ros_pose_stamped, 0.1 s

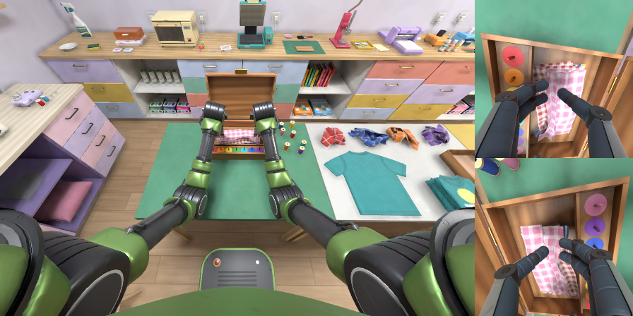R 713 -106 905, 14 0 -99, -99 6 -14, 15, tips 0 -16 146, 12 16 147, -12 15 147. L 712 88 905, 14 0 -99, 99 3 14, 13, tips 0 14 145, 12 -16 147, -12 -16 147. Base. Head 0 55. Camera 107 0 1532, 57 0 -82, 0 -100 0
right_pose: {position: {x: 0.7127, y: -0.1062, z: 0.9053}, orientation: {x: -0.683, y: 0.727, z: -0.048, w: 0.049}}
right_gripper: {position: 0.0150}
right_thumb: {thumb_x: 0.0000, thumb_y: -0.0163, thumb_z: 0.1458}
right_index: {index_x: 0.0115, index_y: 0.0162, index_z: 0.1468}
right_middle: {middle_x: -0.0115, middle_y: 0.0154, middle_z: 0.1470}
left_pose: {position: {x: 0.7124, y: 0.0879, z: 0.9049}, orientation: {x: 0.693, y: 0.717, z: 0.048, w: 0.051}}
left_gripper: {position: 0.0133}
left_thumb: {thumb_x: 0.0000, thumb_y: 0.0143, thumb_z: 0.1454}
left_index: {index_x: 0.0115, index_y: -0.0163, index_z: 0.1467}
left_middle: {middle_x: -0.0115, middle_y: -0.0160, middle_z: 0.1466}
base: {forward: 0.0000, left: 0.0000, turn_left: 0.000}
head: {pan: -0.002, tilt: 0.961}

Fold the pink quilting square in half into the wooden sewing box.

right_pose: {position: {x: 0.7231, y: -0.1032, z: 0.9002}, orientation: {x: -0.684, y: 0.725, z: -0.052, w: 0.054}}
right_gripper: {position: 0.0067}
right_thumb: {thumb_x: 0.0000, thumb_y: -0.0120, thumb_z: 0.1453}
right_index: {index_x: 0.0115, index_y: 0.0130, index_z: 0.1468}
right_middle: {middle_x: -0.0115, middle_y: 0.0117, middle_z: 0.1470}
left_pose: {position: {x: 0.7228, y: 0.0842, z: 0.8998}, orientation: {x: 0.693, y: 0.717, z: 0.053, w: 0.056}}
left_gripper: {position: 0.0076}
left_thumb: {thumb_x: 0.0000, thumb_y: 0.0123, thumb_z: 0.1454}
left_index: {index_x: 0.0115, index_y: -0.0132, index_z: 0.1467}
left_middle: {middle_x: -0.0115, middle_y: -0.0129, middle_z: 0.1466}
head: {pan: -0.002, tilt: 0.960}
